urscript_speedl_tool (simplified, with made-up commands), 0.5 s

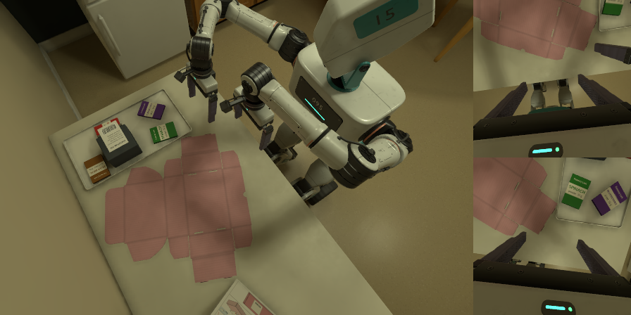R -118 887 573, -9 99 -13, -56 6 83, 128. L 56 801 428, 0 100 0, -56 0 83, 128. Base. Camera 1808, 1 92 38, 100 -1 0

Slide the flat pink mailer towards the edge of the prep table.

right: speedl(in_tool([0.013, -0.001, -0.012, -0.10, 0.03, -0.02]), a=5)
right: rq_move(0)
left: speedl(in_tool([0.000, 0.000, 0.000, 0.00, 0.00, 0.00]), a=5)
left: rq_move(0)
set_base([0.000, 0.000, 0.000])
